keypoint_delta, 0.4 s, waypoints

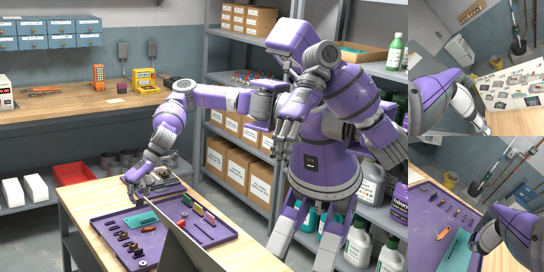R -190 742 1358, 2 100 2, -84 3 -53, 12, tips 15 27 124, 15 64 125, 6 44 63, -11 42 56. L 207 380 969, 0 100 0, 57 0 82, 96, tips 15 12 123, 21 -106 124, 4 -106 125, -13 -107 122. Base. Camera 834, 1 35 94, 100 -4 0

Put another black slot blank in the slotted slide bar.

R515493663502498501522500515t501520494i503480493m500500500r500500500 L500500500499499500499499500 B500500500
